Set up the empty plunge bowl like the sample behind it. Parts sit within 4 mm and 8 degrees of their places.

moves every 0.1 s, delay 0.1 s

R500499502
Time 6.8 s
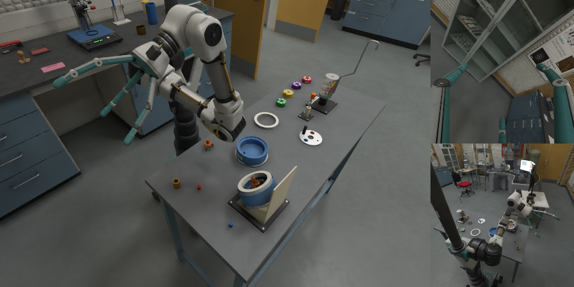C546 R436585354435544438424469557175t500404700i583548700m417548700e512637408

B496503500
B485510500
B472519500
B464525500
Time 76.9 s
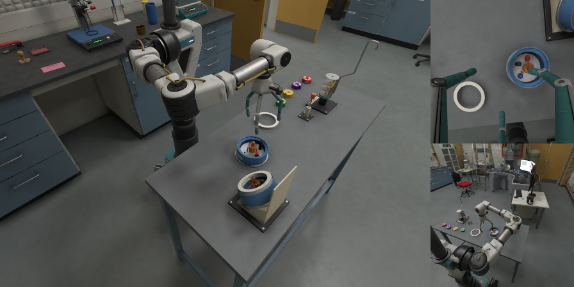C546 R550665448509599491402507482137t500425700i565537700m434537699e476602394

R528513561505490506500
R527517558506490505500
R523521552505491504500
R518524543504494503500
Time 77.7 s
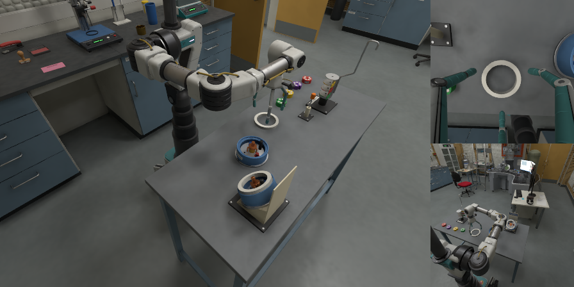C546 R563677479500600500406500466137t500425700i565537700m435537699e501609415

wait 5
R500500501
hold
hold
hold
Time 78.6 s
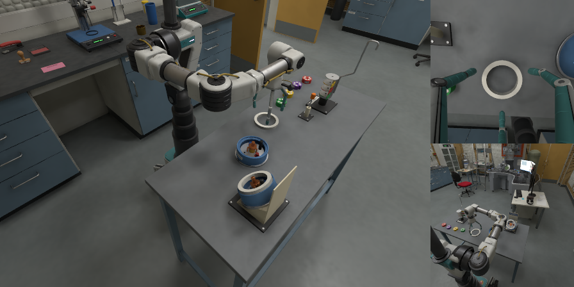C546 R563678479500600500406500466137t500425700i565537700m435537699e501609415

R500506502
R500514502
R499521502
R499524502
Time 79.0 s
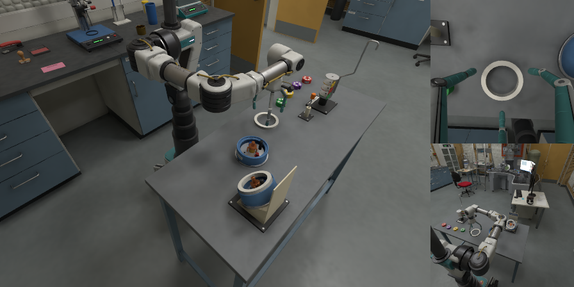C546 R563681479500600500406500466137t500425700i565537700m435537699e501611415

R499522501
R500518501
R500511501
hold
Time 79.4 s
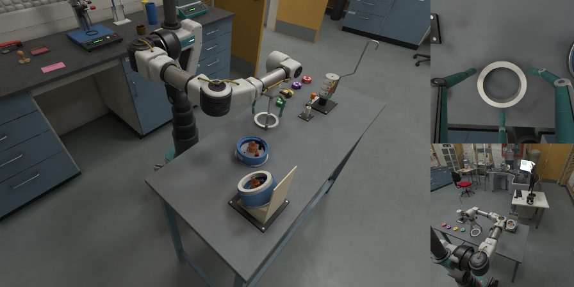C546 R563689479500600500406500466137t500425700i565537700m435537699e501615415

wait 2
Rt500503500i499499499m504498500
Rt500505500i497498499m505497500
Rt500505500i496498500m505497500
Rt500505500i495497500m506497500
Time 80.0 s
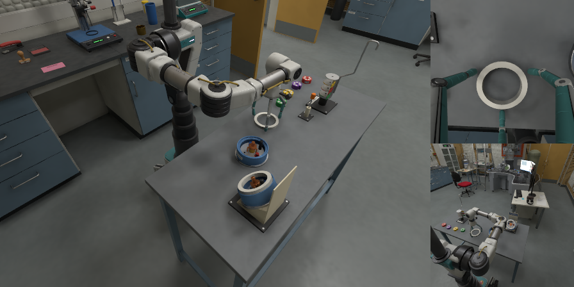C546 R563689479500600500406500466131t500428699i563536699m438536699e500615415

Rt500505500i495497500m506497500
Rt500505500i495497500m506497500
Rt500505500i495497500m505497500
Rt500501500i495497500m501499500
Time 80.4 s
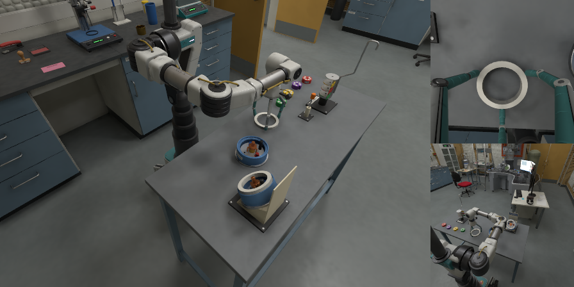C546 R563689479500600500406500466117t500435699i557533699m445532699e500615415

Rt500504501m506497501
Rt500509501i490494501m512493501
Rt500514500i485491501m518490500
Ri484491501
R500498501t500512500m516490500
R500491501t500511500i484491500m516489500
R499482499
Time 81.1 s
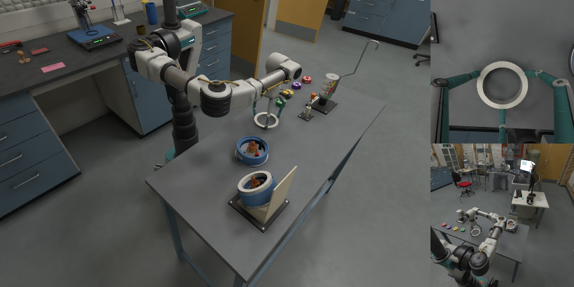C546 R563689479500600500406500466114t500437700i556532700m446532699e500615415

R495471490
R489464478500501500500
R483462465
R479465454
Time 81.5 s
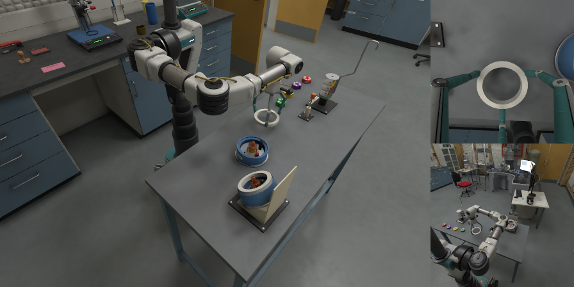C546 R561680474500600500406500466114t500436699i556532700m446532699e498611412

R476469449
R475473445
R474475445
R474478443
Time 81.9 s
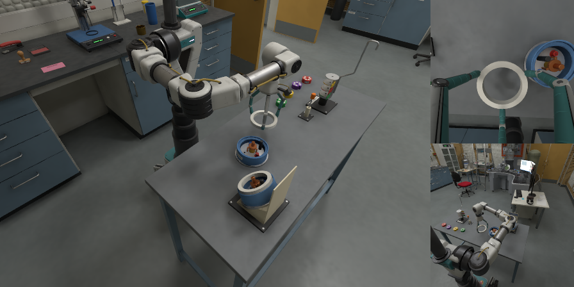C546 R553670456501600500406501467114t500436699i556532700m446532699e486606401

R474481443
R474485443
R476493447
R479501454
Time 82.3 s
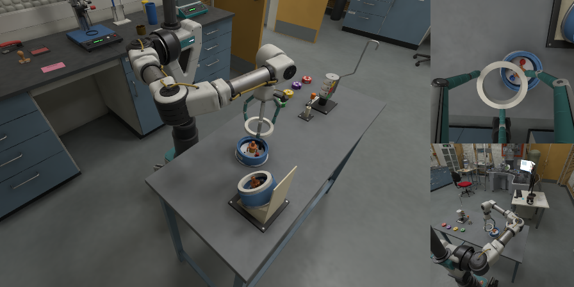C546 R545664436501600500406501467114t500436699i556532700m446532699e471603391

R485508467
R490511479499500501500
R495509491
hold
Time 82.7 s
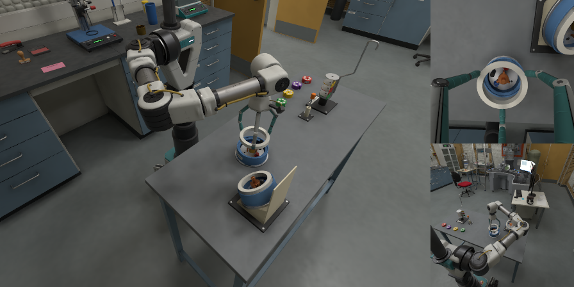C546 R540667424500600500406500467114t500436699i556532700m446532699e461605387

hold
hold
R500504501
R501510501
R501514501
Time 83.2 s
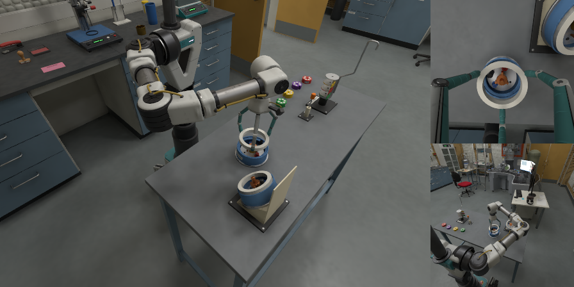C546 R540668424500600500406500467114t500436699i556532700m446532699e460606387

R500514501
R500514502
R500514502
R500513501i484492500
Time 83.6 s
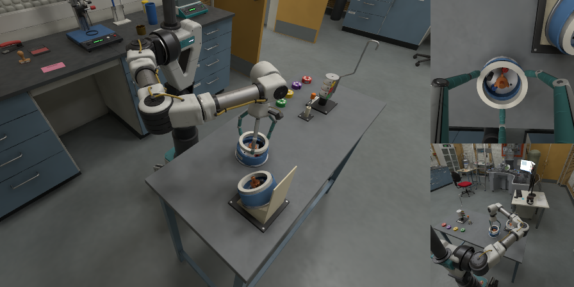C546 R540673424500600500406500467114t500436699i556532700m446532699e460608387

R500511501
R499507501
hold
hold
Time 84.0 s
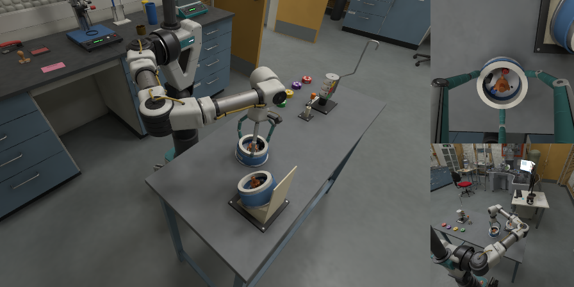C546 R540677424500600500406500467114t500436699i555532700m445532699e460610387

hold
R500499502t500509500i488494500m512492500
Rt500503500i496498500m504497500
Rt500499500i501500500m499500500
Rt500499500i501501500m499501500
Rt500498500i502501500m499501500
Rt500498500i502501500m498501500
Rt500495500i505502500m495503500
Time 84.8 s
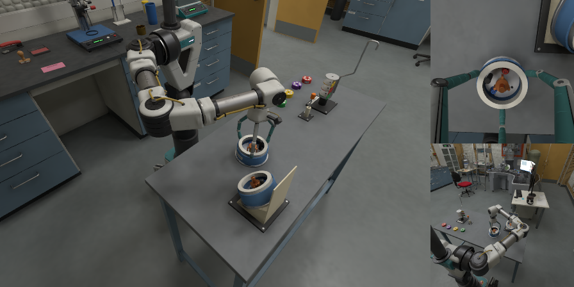C546 R540677424500600500406500467119t500434699i557534700m443533699e460610387

Rt500491500i507504500m492504500
Rt500493500
hold
R500498501i501500500
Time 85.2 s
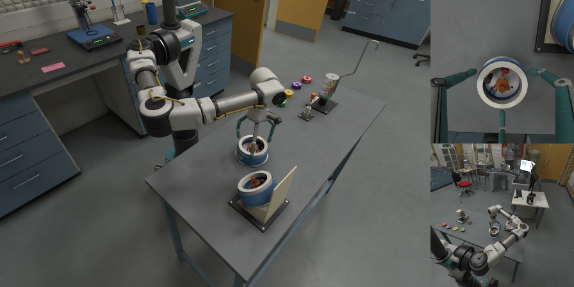C546 R540677424500600500406500467135t500426699i564537700m436537699e460610387

R500492501
R500483501
R500474502
R499468502499500500500
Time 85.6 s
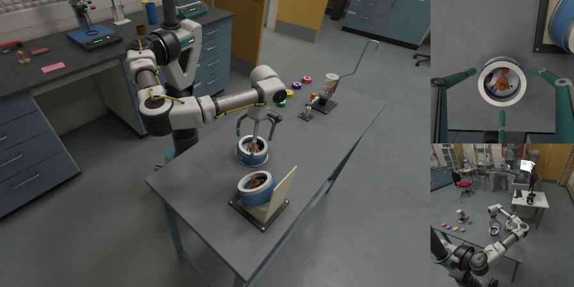C546 R540674424500600500406500467136t500425699i565537700m435537699e460609387

R497461503498500497500
R494456505497500495500
R489454507495500491500
R485455509494500488500e474478494
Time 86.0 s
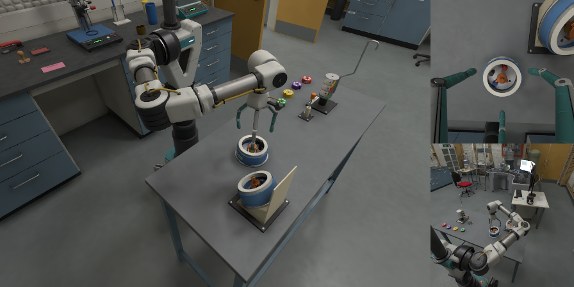C546 R539662424504600497406503467136t500425699i565537700m435537699e459604386

R484461510493500486500e471480494
R484469510493500487500
R487478508495500490500
R491485507497500493500
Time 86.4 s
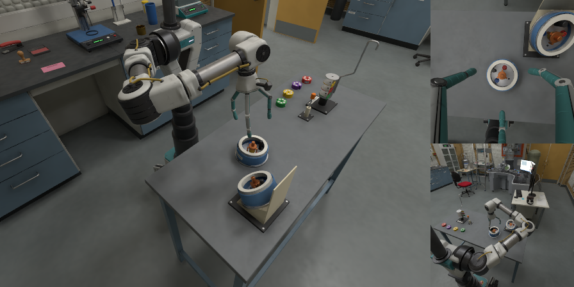C546 R535649426519598490407515466136t500425699i565537700m435537699e451597384

R496492504498500496500
hold
R500498502
hold
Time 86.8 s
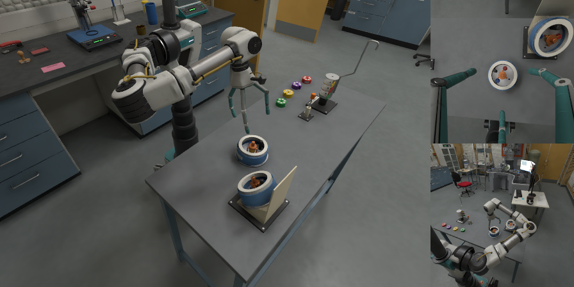C546 R533646427524596487408519466136t500425699i565537700m435537699e447595384

hold
hold
hold
hold
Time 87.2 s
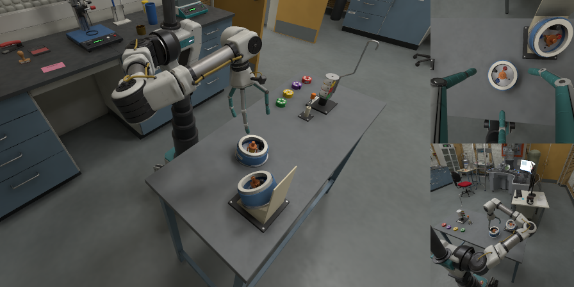C546 R533646427524596487408518466136t500425699i565537700m435537699e447595384

hold
hold
hold
hold
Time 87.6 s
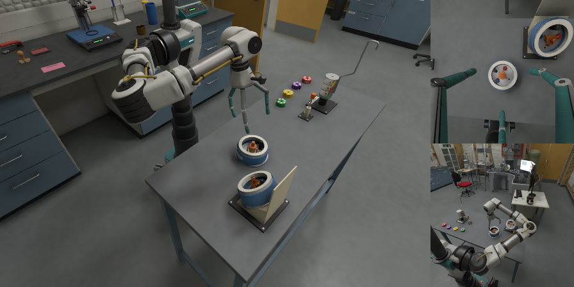C546 R533646427524596487408518466136t500425699i565537700m435537699e447595384

done
